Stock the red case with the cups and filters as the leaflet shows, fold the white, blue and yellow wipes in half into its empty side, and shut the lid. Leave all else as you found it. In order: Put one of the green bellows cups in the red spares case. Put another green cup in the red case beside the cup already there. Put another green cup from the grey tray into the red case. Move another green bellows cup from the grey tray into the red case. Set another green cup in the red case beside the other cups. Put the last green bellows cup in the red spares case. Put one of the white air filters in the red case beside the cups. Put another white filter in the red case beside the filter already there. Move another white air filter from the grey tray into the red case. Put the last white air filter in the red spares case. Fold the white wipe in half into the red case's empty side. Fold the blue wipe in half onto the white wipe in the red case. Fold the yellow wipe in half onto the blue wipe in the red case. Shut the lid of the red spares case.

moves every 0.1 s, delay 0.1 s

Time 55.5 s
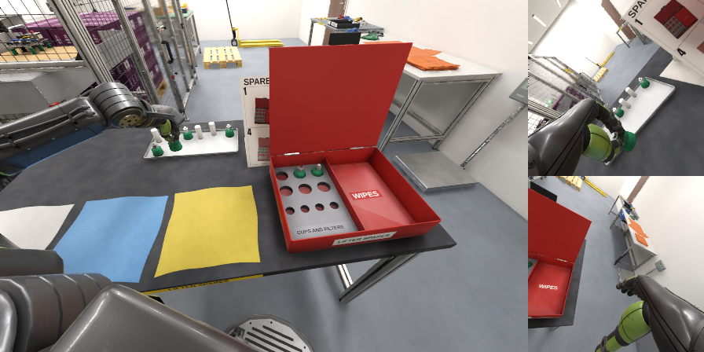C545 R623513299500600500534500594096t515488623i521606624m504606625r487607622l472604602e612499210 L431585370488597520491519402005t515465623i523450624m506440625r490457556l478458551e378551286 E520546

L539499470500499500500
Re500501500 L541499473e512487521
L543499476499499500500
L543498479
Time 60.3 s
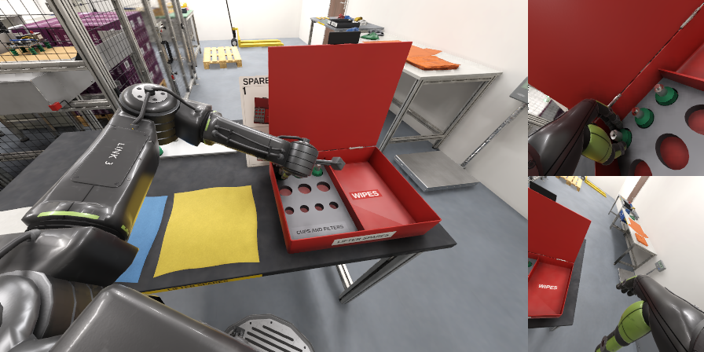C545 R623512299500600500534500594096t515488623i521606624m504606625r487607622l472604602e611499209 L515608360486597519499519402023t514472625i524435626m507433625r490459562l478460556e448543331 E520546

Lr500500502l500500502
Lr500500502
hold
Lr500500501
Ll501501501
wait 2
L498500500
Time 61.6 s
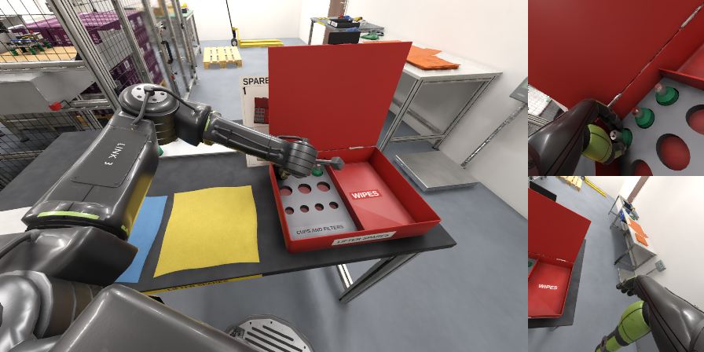C545 R623512299500600500534500594096t515488623i521606624m504606625r487607622l472604602e611499209 L515609360486597519499519402022t515472625i524435626m507435625r490460566l479461560e447543331 E520546

L498472493
L495468489
L490465485
L483466481
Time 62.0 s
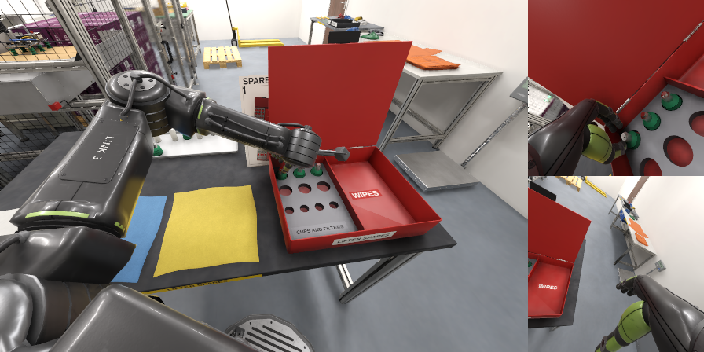C545 R623512299500600500534500594096t515488623i521606624m504606625r487607622l472604602e611499210 L514598357487597519499519402022t515472625i524435626m507435625r490460566l479461560e446537330 E520546

L472474480499501500500e473484493
L462484481498502500500e463488491
L457491484498502501500
L455494488498502501500
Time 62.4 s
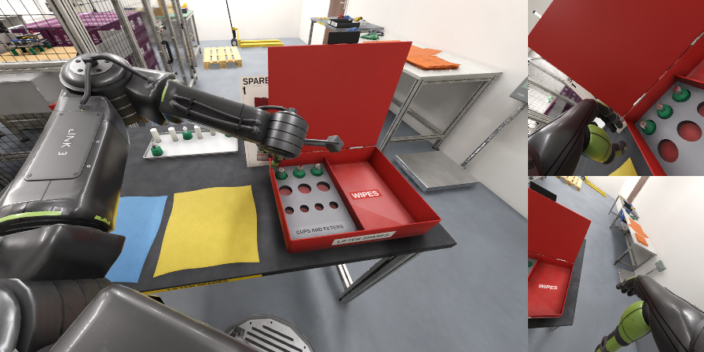C545 R623512299500600500534500594096t515488623i521606624m504606625r487607622l472604602e611499210 L503587349487597518498518402022t515472625i524435626m507435625r490460566l479461560e434530327 E520546

L454497492
L453499495499501500500
L453500498
L452499501499501501500e450512470
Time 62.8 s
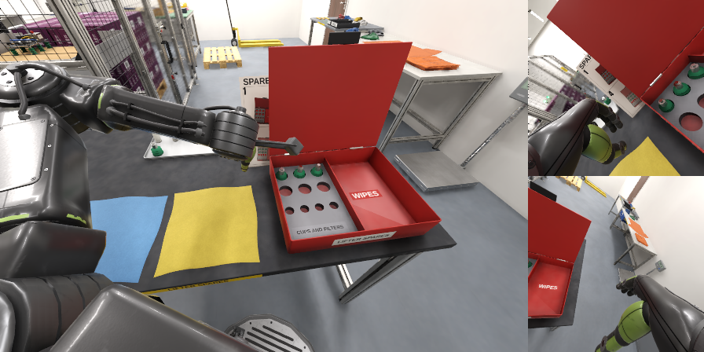C545 R623513299500600500534500594096t515488623i521606624m504606625r487607622l472604602e611499210 L484586345487598517495516401022t515472625i524435626m507435625r490460566l479461560e413533320 E520546

L453499503e452513466
L454499504499501500500e455518462
L453500505e459521459
L453499507
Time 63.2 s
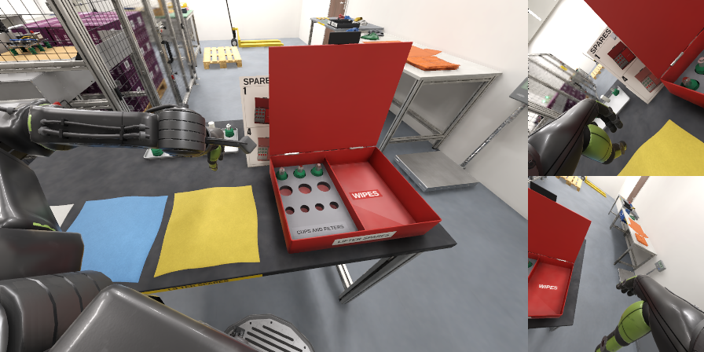C545 R623512299500600500534500594096t515488623i521606624m504606625r487607622l472604602e611499210 L464586346487598515494515401022t515472625i524435626m507435625r490460566l479461560e392539305 E520546

L454499508500501501500
L455500510
L455500512
L456500513499500500500
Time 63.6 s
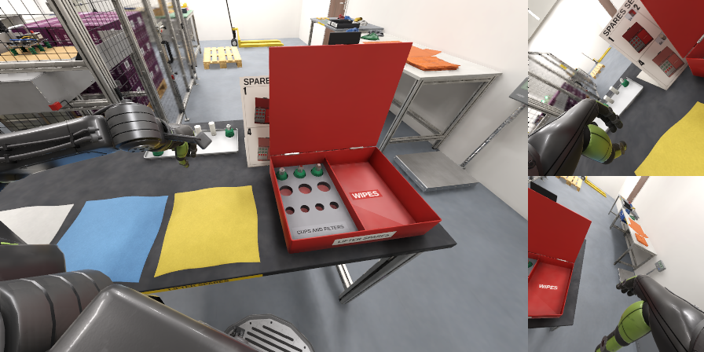C545 R623512299500600500534500594096t515488623i521606624m504606625r487607622l472604602e611499210 L444586350487598515492514401022t515472625i524435626m507435625r490460566l479461560e379549287 E520546

L456500514499501500500
L457499516
L458500519
L460501521500501501500e498507490
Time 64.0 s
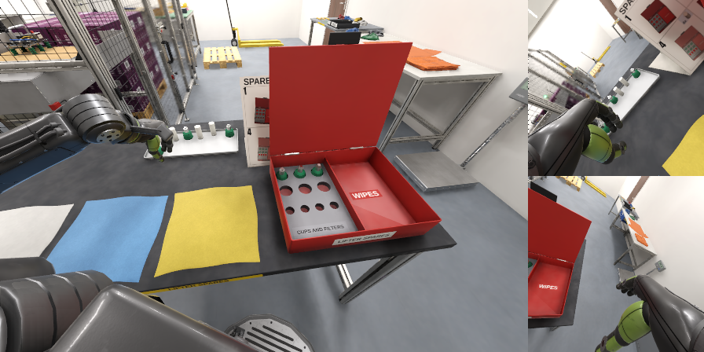C545 R623512299500600500534500594096t515488623i521606624m504606625r487607622l472604602e612499210 L425587356488598514491513401022t515472625i524435626m507435625r490460566l479461560e374556274 E520546

L463501525499501501500e500505499
L467502529499501500500
L471505533
L475508536500501500500
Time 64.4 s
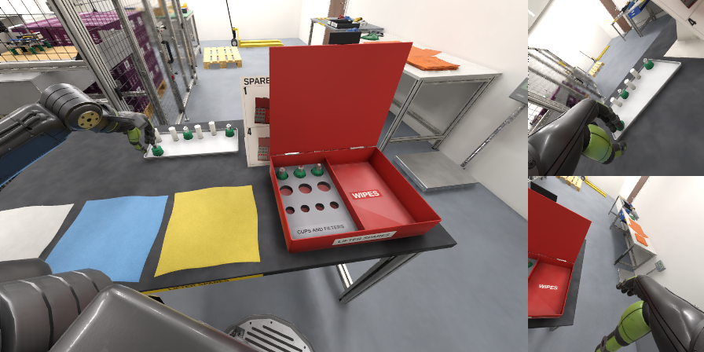C545 R623512299500600500534500594096t515488623i521606624m504606625r487607622l472604602e612499210 L409587367488598513490512401022t515472625i524435626m507435625r490460566l479461560e374557273 E520546

L480510537500501500500
L484512537500501501500
L488511534500501501500
L492509529
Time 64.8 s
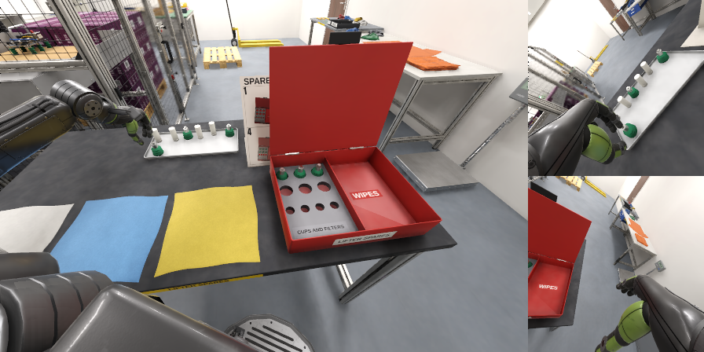C545 R623512299500600500534500594096t515488623i521606624m504606625r487607622l472604602e612499210 L399592383488599512488510401022t515472625i524435626m507435625r490460566l479461560e376552282 E520546

L495506521
L497504515
L499502508
L500499502500501500500
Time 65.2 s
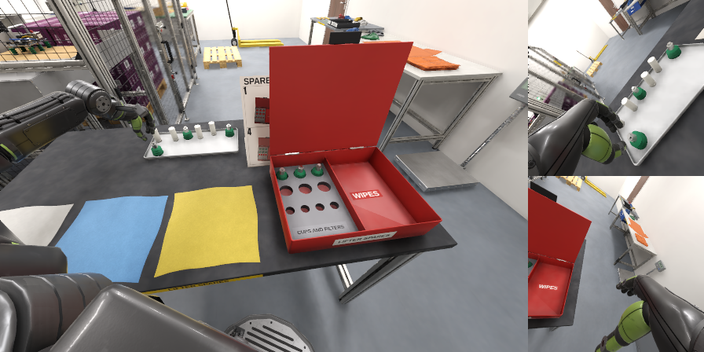C545 R623512299500600500534500594096t515488623i521606624m504606625r487607622l472604602e612499210 L395596393487599512488510401022t515472625i524435626m507435625r490460566l479461560e380549290 E520546

hold
hold
hold
hold
L502499499
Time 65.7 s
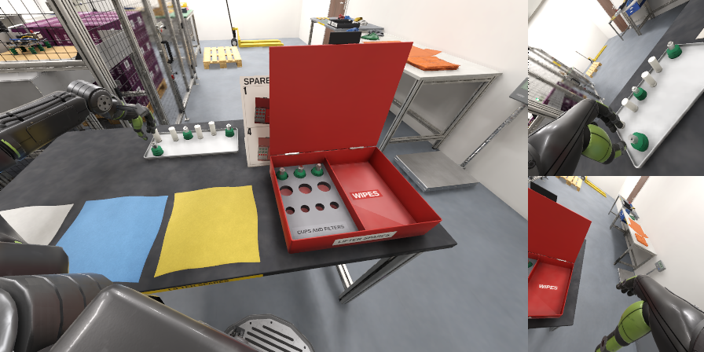C545 R623512299500600500534500594096t515488623i521606624m504606625r487607622l472604602e612499210 L395596394488599512487510401022t515472625i524435626m507435625r490460566l479461560e381549291 E520546

hold
L502498498
hold
hold
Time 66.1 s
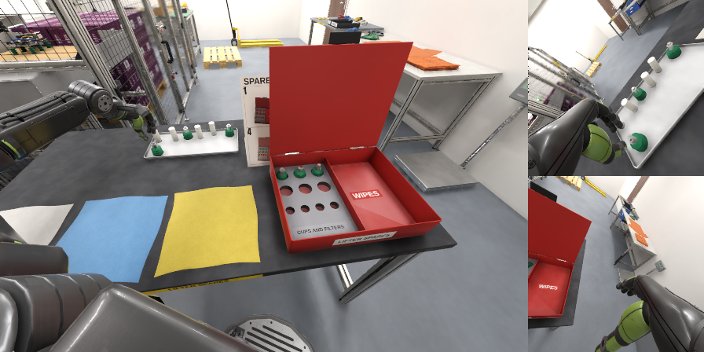C545 R623512299500600500534500594096t515488623i521606624m504606625r487607622l472604602e612499210 L396596394488599512487510401022t515472625i524435626m507435625r490460566l479461560e381549291 E520546

hold
L500507501t500507500i500493500m500493500
L500515503
L501520502
L501519500
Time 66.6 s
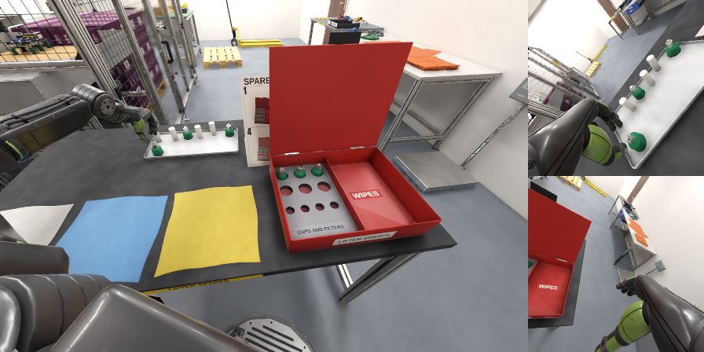C545 R623512299500600500534500594096t515488623i521606624m504606625r487607622l472604602e612499210 L396599395488599512487510401032t514476625i524430626m507430625r490460566l479461560e381549292 E520546

L501518499
L500514499
L500508499
hold
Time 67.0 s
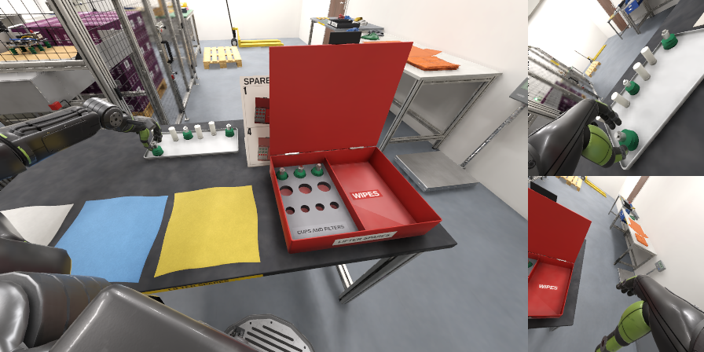C545 R623512299500600500534500594096t515488623i521606624m504606625r487607622l472604602e612499210 L396607395487599512487510401035t514478625i524428626m507428625r490460566l479461560e382550293 E520546

hold
L501498499
Lt501493500i500506500m500505500
hold
Lt500494500i500506500m500505500
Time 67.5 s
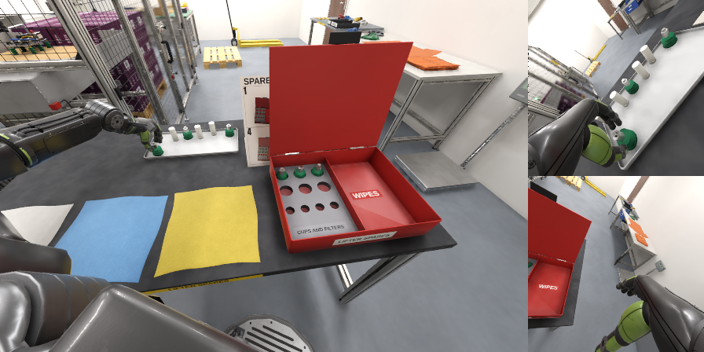C545 R623512299500600500534500594096t515488623i521606624m504606625r487607622l472604602e612499210 L396608395488599512487510401029t515475625i524431626m507430625r490460566l479461560e382551293 E520546

Lt500495500i500506500m500505500
Lt500495500i500506500m500505500
Lt500495500i500506500m500505500
Lt500495500i500507500m500505500
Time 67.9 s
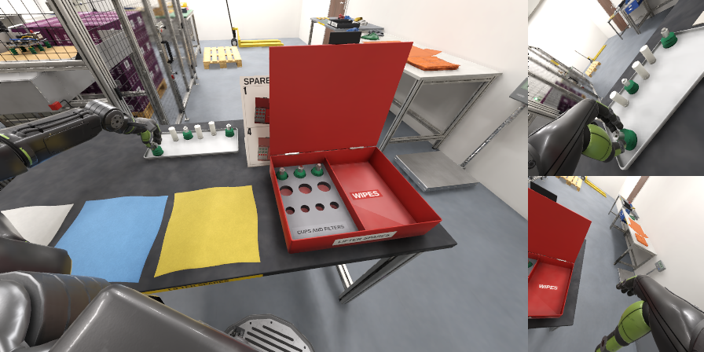C545 R623512299500600500534500594096t515488623i521606624m504606625r487607622l472604602e612499210 L396608395488599512487510401016t515468625i524439626m507437625r490460566l479461560e382550293 E520546

Lt500494500i500506500m500503500
Lt500500499i500507499m500500499
Lt500495499i500503499m499503499
Lt501490497i499504498m499506498r500500499l500500499
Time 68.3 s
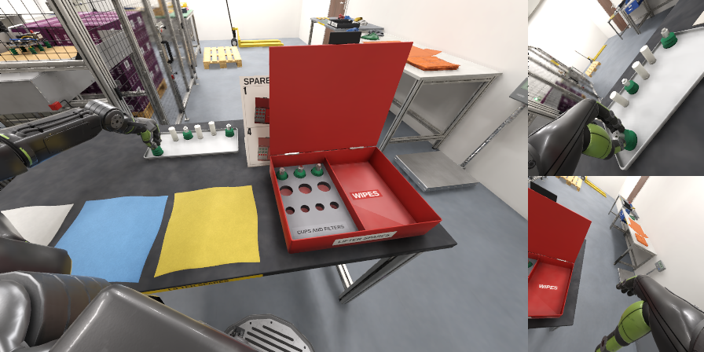C545 R623512299500600500534500594096t515488623i521606624m504606625r487607622l472604602e611499210 L396608395488599512487510401011t515468625i524445626m507438625r490460566l479461560e382550293 E520546

Lt501486496i499504498r500500497l500500497
Lm500506498l501500497
Li499505498r500500497
Lm500507497r500500497l501499497
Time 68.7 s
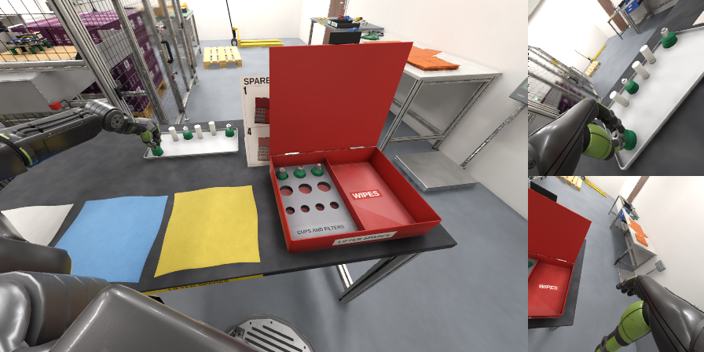C545 R623512299500600500534500594096t515488623i521606624m504606625r487607622l472604602e612499210 L396608395488599512487510401008t515465624i524445625m506439626r490460563l479461557e382550293 E520546

hold
Lr500500497l500500498
L501497499r500500497l500500498
L501489499
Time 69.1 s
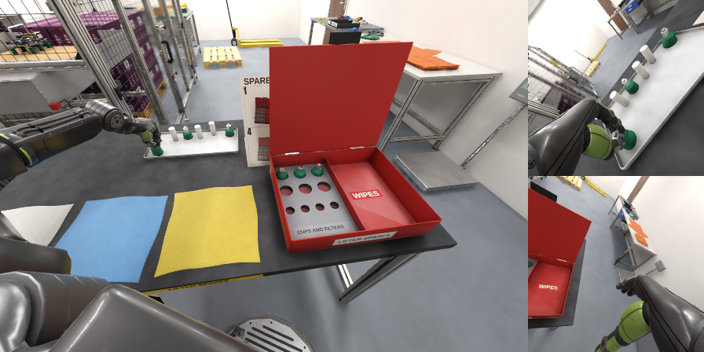C545 R623512299500600500534500594096t515488623i521606624m504606625r487607622l472604602e612499210 L396608395488599512487510401007t515465624i524446625m506439625r490460560l479460554e382550293 E520546

L500479499
L500470498m500506498r500499498l500499499
L502465495
L507465484
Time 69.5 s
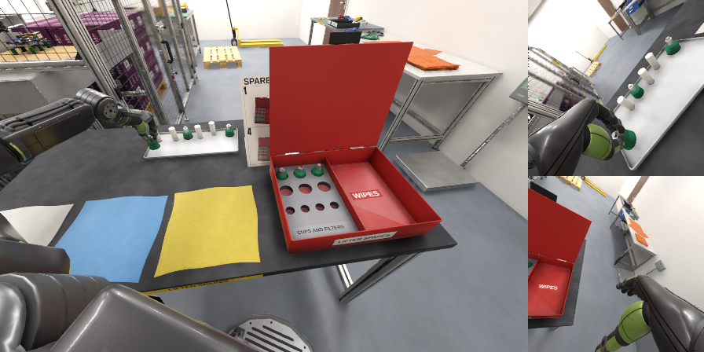C545 R623512299500600500534500594096t515488623i521606624m504606625r487607622l472604602e612499210 L396599395488599512487510401007t515465624i524446625m506440625r490459557l479460552e381550292 E520546

L512469472r499499499l500499499
L516477463
L520484458t502487496i498505498m499507497r499498499
L523488457t502486495i498506498
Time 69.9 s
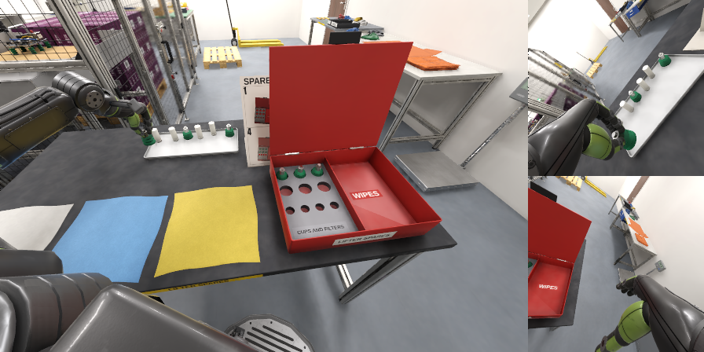C545 R623512299500600500534500594096t515488623i521606624m504606625r487607622l472604602e612499210 L402588383488598512487511401007t515465624i524446625m506440625r490458556l478458551e377551284 E520546

Re500500499 L526491459t502485495m500508497e493512480
L531494463500501500500e496511486
L536496468
L540499474
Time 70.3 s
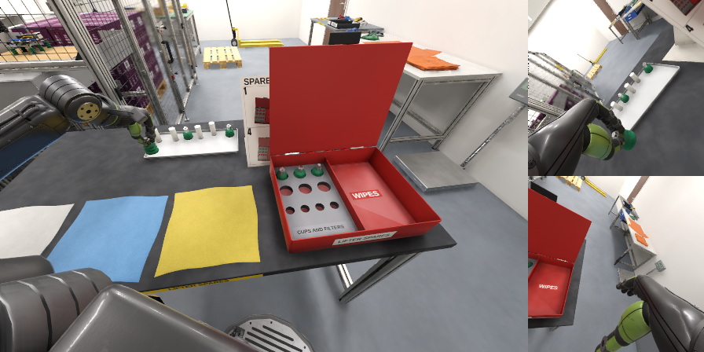C545 R623512299500600500534500594096t515488623i521606624m504606625r487607622l472604602e612499210 L414584366488598513486512402006t515464624i524446625m507440625r490457556l478458551e374556275 E520546

L544499479
L547499483499501500500
L547499486
L547499488
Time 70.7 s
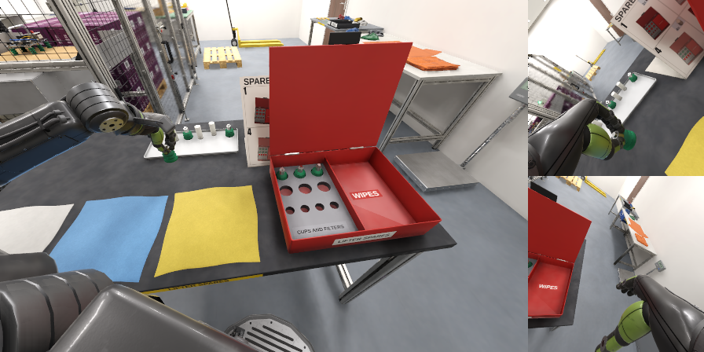C545 R623512299500600500534500594096t515488623i521606624m504606625r487607622l472604602e611499210 L433584357487598513485511402006t515464624i524446625m507440625r490457556l478458551e375554279 E520546

L547499490
L548499491e520477535
L548499492500501499500
L548498492
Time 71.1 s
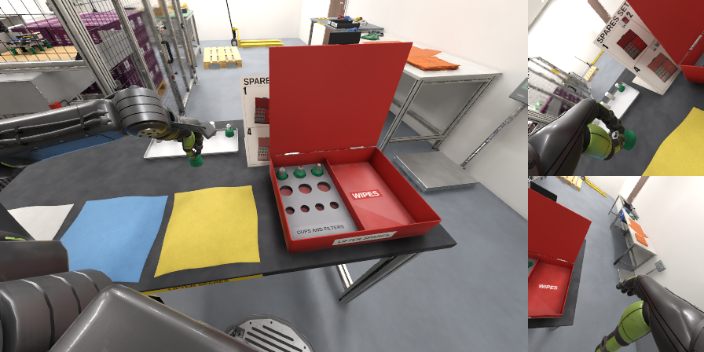C545 R623512299500600500534500594096t515488623i521606624m504606625r487607622l472604602e611499210 L453584353487598512485511402006t515464624i524446625m507440625r490457556l478458551e382545293 E520546

L548499492t501488496i499505498m499506497
L548499492t501489497
L548499492t501488496e543479533
L548499492500501500500t501489497i499504499e545480529
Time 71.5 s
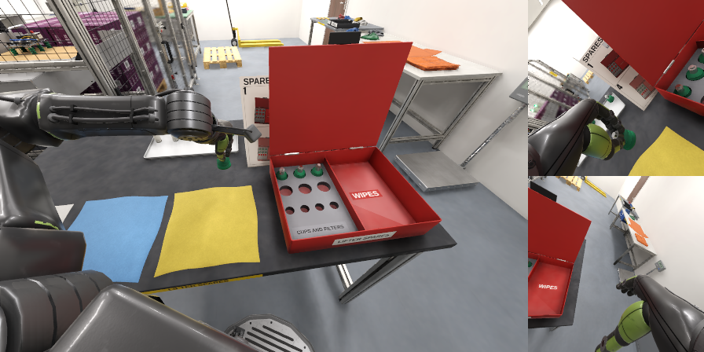C545 R623512299500600500534500594096t515488623i521606624m504606625r487607622l472604602e611499210 L474584350488598512485511402006t515464624i524446625m506440625r490457556l478458551e397536309 E520546

L547499491t501487496e547484526
L546500489500501499500t501490497m500505498e547488522
L546500489500501499500
L546501489
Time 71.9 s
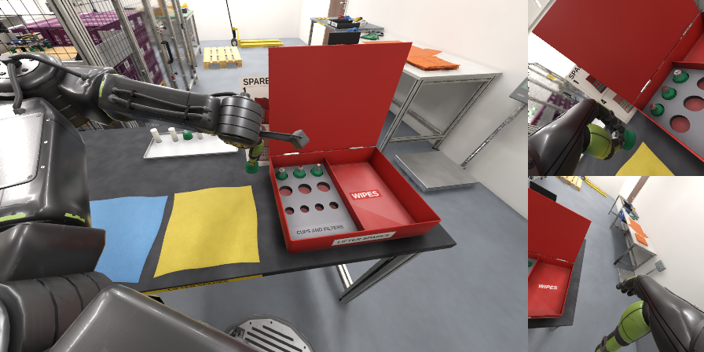C545 R623513299500600500534500594096t515488623i521606624m504606625r487607622l472604602e611499210 L494584346488598513484511402006t515464624i524446626m506440625r490457556l478458551e417529321 E520546

L545505489500501500500
L540512492e545502510
L533520495500501499500e538506507
L520526499500501499500
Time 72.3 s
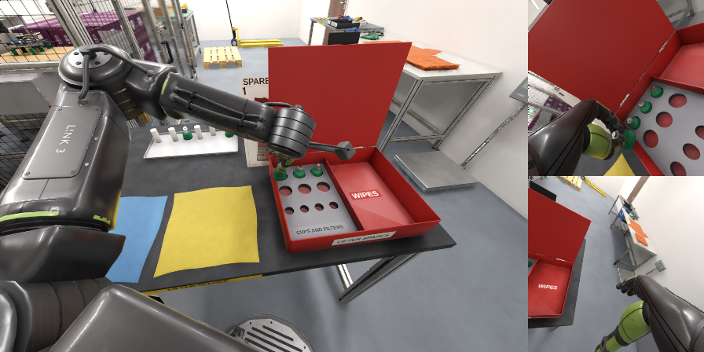C545 R623513299500600500534500594096t515488623i521606624m504606625r487607622l472604602e611499210 L513588343488598513483511402006t515464624i524446626m506440625r490457556l478458551e438528327 E520546

L507529502
L500525503
L499518502
L499509501
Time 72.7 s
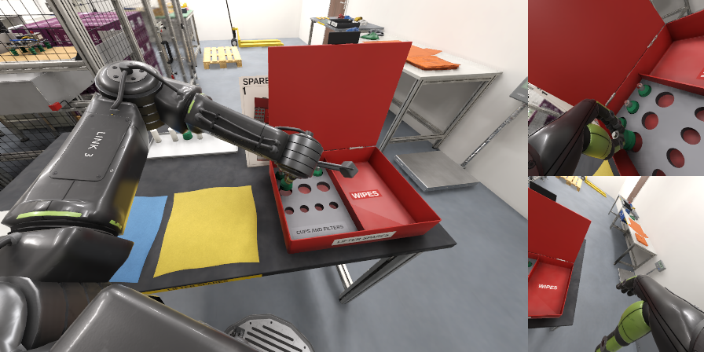C545 R623512299500600500534500594096t515488623i521606624m504606625r487607622l472604602e611499209 L517600344488598513482510402006t515464624i524446626m506440625r490457556l478458551e445534329 E520546

hold
hold
hold
hold
hold
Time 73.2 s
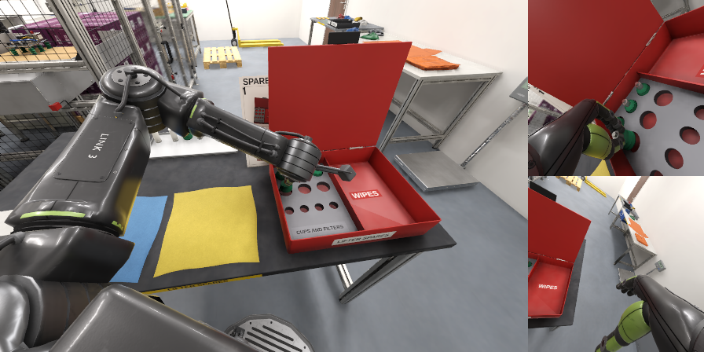C545 R623513299500600500534500594096t515488623i521606624m504606625r487607622l472604602e611499209 L517601344488598513482511402006t515464624i524446626m506440625r490457556l478458551e446535330 E520546

L498499500
L497499500
hold
hold
hold
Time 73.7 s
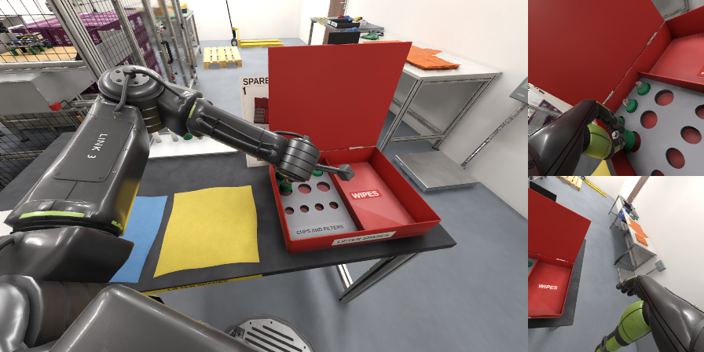C545 R623513299500600500534500594096t515488623i521606624m504606625r487607622l472604602e611499209 L516601344488598513482511402006t515464624i524446626m506440625r490457556l478458551e445536330 E520546

L499502500
L499506499
L499508499
L499508499
L499507500
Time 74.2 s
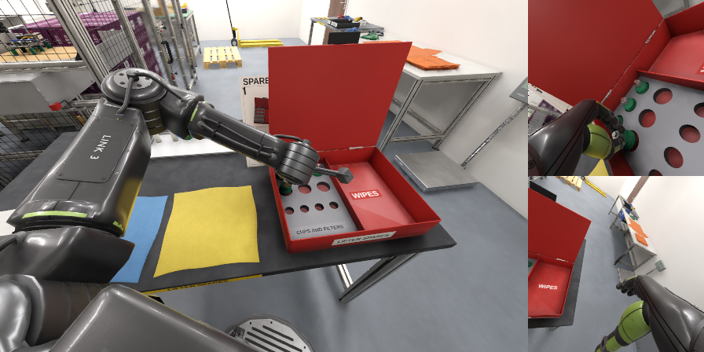C545 R623513299500600500534500594096t515488623i521606624m504606625r487607622l472604602e611499210 L516604344488598513482511402006t515464624i524446626m506440625r490457556l478458551e445537330 E520546

L499507500
L499507499e504501500
L499506499
L499503499
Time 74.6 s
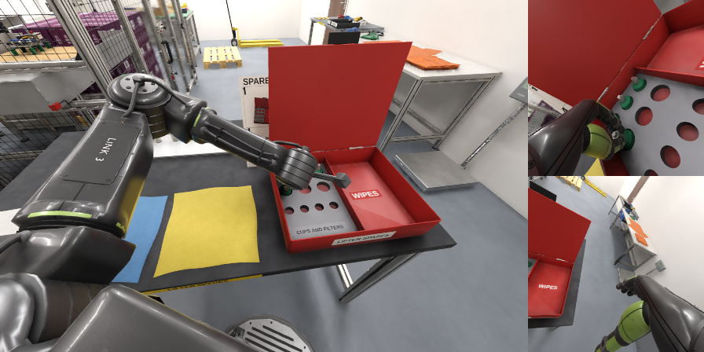C545 R623513299500600500534500594096t515488623i521606624m504606625r487607622l472604602e611499209 L516607344488598513482510402006t515464624i524446626m506440625r490457556l478458551e446539330 E520546

hold
Lt501488496i498505498m500506498
Lt501487495i498506497m500507497
Lt501490497i499505498m500506498
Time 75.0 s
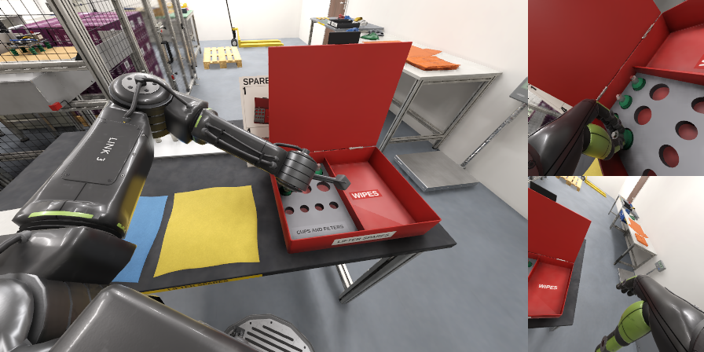C545 R623512299500600500534500594096t515488623i521606624m504606625r487607622l472604602e611499210 L517608344488598513482511402006t515464624i524446625m506440625r490457556l478458551e447539330 E520546

Lt501497499i500501499m500502499
Lt500501500i500499500m500499500
Lt500503500i500496500m500497500
Lt500505500i500495500m500495500
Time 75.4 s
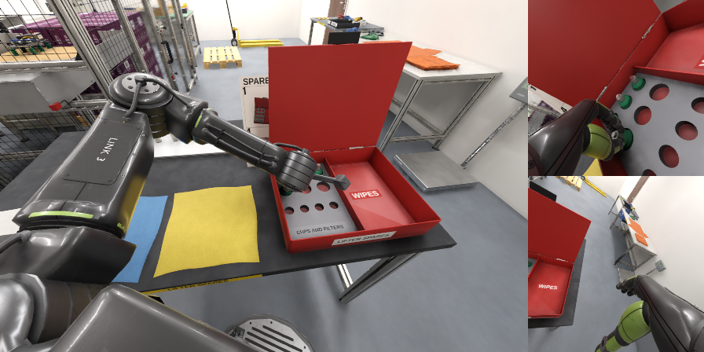C545 R623512299500600500534500594096t515488623i521606624m504606625r487607622l472604602e611499210 L517608344488598513482511402008t515465624i524445625m506439625r490457556l478458551e447539330 E520546

Lt501513500i501488500m500487500r500502504l501502502
Lt501510500i500486500r500501504l501502505
Lt500506500i500490500m500497500r500502507l500501504
Lt500501500i500496500l500501503
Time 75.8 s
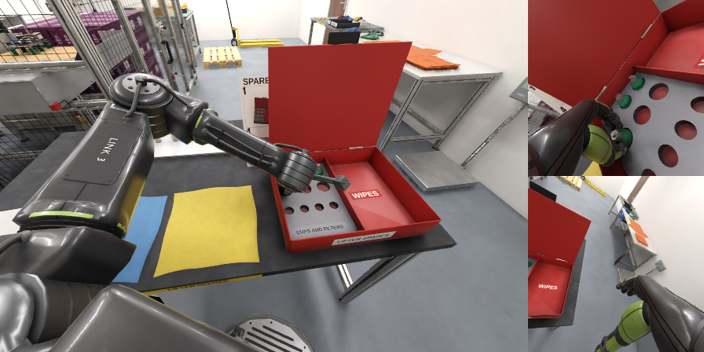C545 R623512299500600500534500594096t515488623i521606624m504606625r487607622l472604602e611499210 L516609344488598513482511402030t515475624i524434625m506428625r490459559l479460553e447539330 E520546

Lr500499503l500500502
Lr500500502
Lr500500502l500500502
hold
Lr500500502l500500502
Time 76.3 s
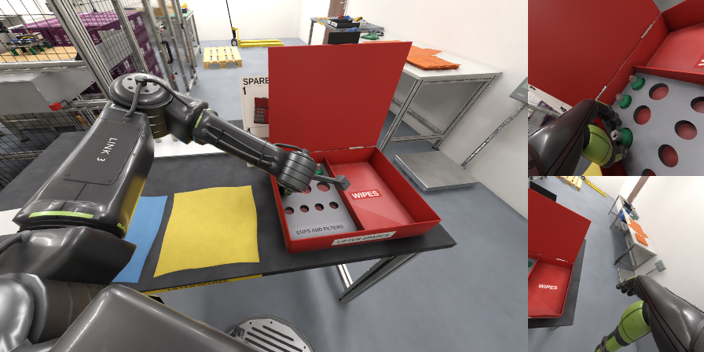C545 R623512299500600500534500594096t515488623i521606624m504606625r487607622l472604602e611499210 L516608344488598513482511402032t515476624i524430625m506430625r490459565l478461558e447539330 E520546

Ll501500501
Ll501500501
hold
L499498500
L499490499
L498480499
L497471498
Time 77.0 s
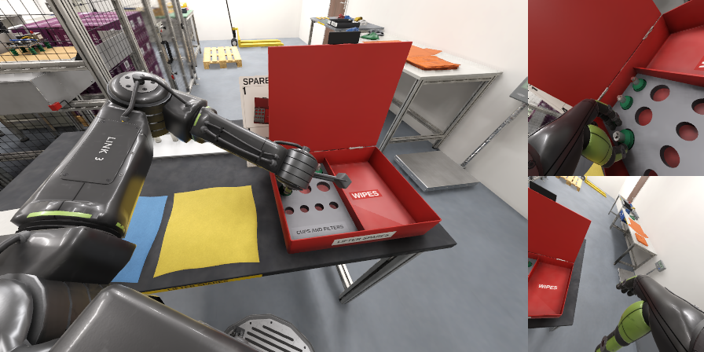C545 R623513299500600500534500594096t515488623i521606624m504606625r487607622l472604602e611499209 L517606344488598513482511402032t515476624i524430625m506430625r490459566l479461559e446538330 E520546

L493466498500501500500
L484464499500502500500e477480493
L473467500500505500500e465482490
L462475502500508500500e450491487
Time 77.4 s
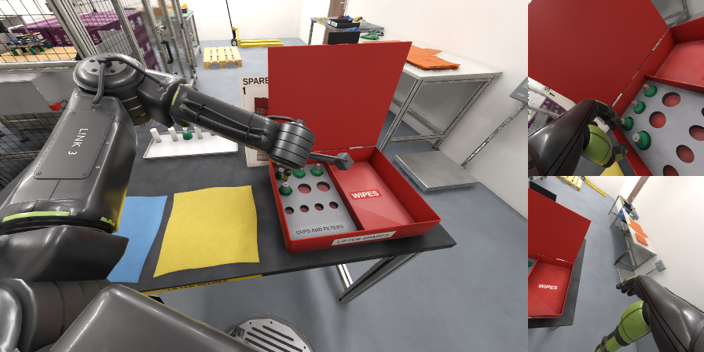C545 R623513299500600500534500594096t515488623i521606624m504606625r487607622l472604602e611499210 L512592344489598513480511403032t515476624i524430625m506430625r490459566l479461559e440531328 E520546

L455485505500510500500e440501483
L452493509500512501500e437509478
L453496512500513501500e438514473
L455498515500512500500e444519470
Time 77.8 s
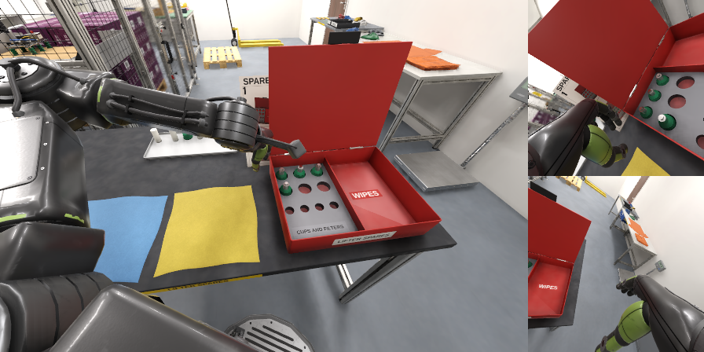C545 R623512299500600500534500594096t515488623i521606624m504606625r487607622l472604602e611499210 L494586347491598515464511407032t515476624i524430625m506430625r490459566l479461559e416530320 E520546

L456499519500511500500e448519467
L458500523500510500500
L459500527500510500500
L463501530500510501500
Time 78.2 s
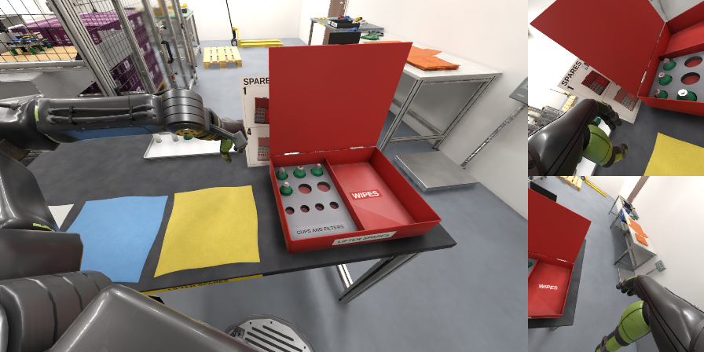C545 R623512299500600500534500594096t515488623i521606624m504606625r487607622l472604602e611499210 L475586356494599516449510414032t515476624i524430625m506430625r490459566l479461559e394538307 E520546

L467501533500509501500
L474501538500509500500
L482501542501508500500
L489502544501507500500
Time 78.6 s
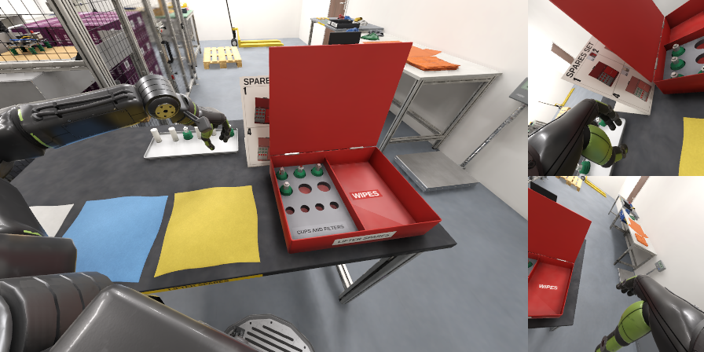C545 R623512299500600500534500594096t515488623i521606624m504606625r487607622l472604602e611499210 L463587372496599516438510422032t515476624i524430625m506430625r490459566l479461559e387543301 E520546

L493502545500506500500e517492518
L494502546500504500500e521493521
L494501546501503500500
L494503545501503500500
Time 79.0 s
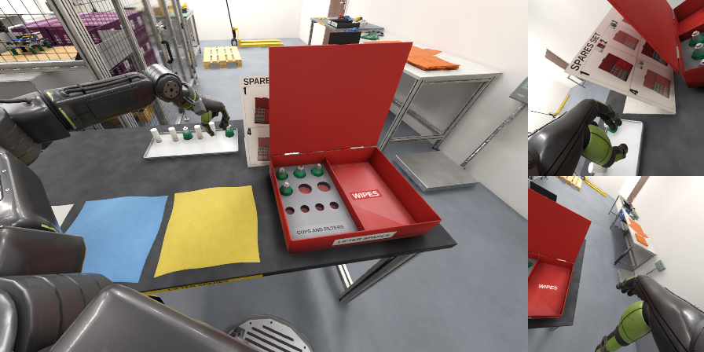C545 R623512299500600500534500594096t515488623i521606624m504606625r487607622l472604602e611499210 L459588392497599516432510427032t515476624i524430625m506430625r490459566l479461559e394541308 E520546

L495504545
L499506544
L503508543
L507509537
